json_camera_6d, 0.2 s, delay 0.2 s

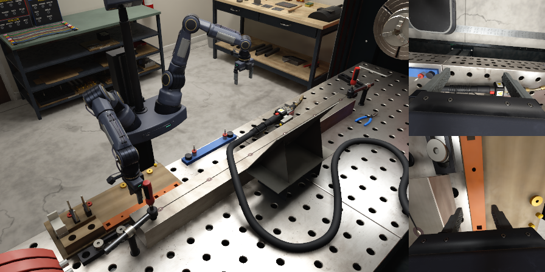R -293 260 1418, 2 81 59, -64 -44 63, 59. L 231 -336 1958, 2 81 59, 77 -39 50, 110. Base. Camera 1988, -2 -81 -59
{"right": {"position": [-0.293, 0.260, 1.418], "rotation": [-0.768, 0.392, -0.507, -0.640, -0.442, 0.628], "gripper": 0.059}, "left": {"position": [0.231, -0.336, 1.958], "rotation": [-0.636, -0.441, 0.634, 0.771, -0.389, 0.503], "gripper": 0.110}, "base": [0.000, 0.000, 0.000]}

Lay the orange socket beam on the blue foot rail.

{"right": {"position": [-0.269, 0.283, 1.460], "rotation": [-0.773, 0.389, -0.501, -0.634, -0.443, 0.633], "gripper": 0.059}, "left": {"position": [0.232, -0.336, 1.958], "rotation": [-0.635, -0.441, 0.634, 0.772, -0.387, 0.504], "gripper": 0.110}, "base": [0.000, 0.000, 0.000]}
